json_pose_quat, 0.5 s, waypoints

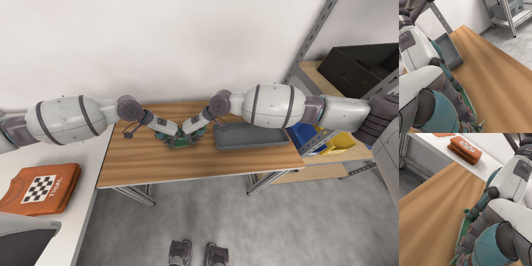R 548 87 842, 0 0 -100, -20 98 0, 0, tips 22 47 154, 30 65 155, 6 61 155. L 521 192 843, 0 -1 -100, -20 98 -1, 0, tips 22 -43 155, 31 -62 155, 5 -61 155. Camera 186 9 1433, 57 7 -82, 13 -99 0
{"right": {"position": [0.548, 0.087, 0.842], "rotation": [0.003, -0.101, 0.995, 0.002], "gripper": 0.000, "thumb": [0.022, 0.047, 0.154], "index": [0.030, 0.065, 0.155], "middle": [0.006, 0.061, 0.155]}, "left": {"position": [0.521, 0.192, 0.843], "rotation": [0.000, 0.101, -0.995, 0.004], "gripper": 0.000, "thumb": [0.022, -0.043, 0.155], "index": [0.031, -0.062, 0.155], "middle": [0.005, -0.061, 0.155]}}

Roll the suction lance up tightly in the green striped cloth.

{"right": {"position": [0.555, 0.090, 0.847], "thumb": [0.023, 0.064, 0.148], "index": [0.029, 0.053, 0.151], "middle": [0.006, 0.056, 0.152]}, "left": {"position": [0.527, 0.196, 0.848], "rotation": [0.001, 0.101, -0.995, 0.004], "gripper": 0.001, "thumb": [0.023, -0.066, 0.148], "index": [0.029, -0.050, 0.150], "middle": [0.007, -0.055, 0.151]}}
